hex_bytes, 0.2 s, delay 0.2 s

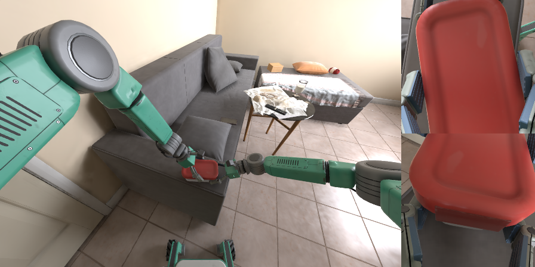R 50 603 334, -91 42 2, 2 0 100, 76. L 3 562 336, 56 83 -2, -4 0 -100, 97. Base. Head 0 44. Camera 624, 0 70 72, 100 0 0

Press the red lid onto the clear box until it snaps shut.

80080080080080080014D800800800800800800037800800800800800
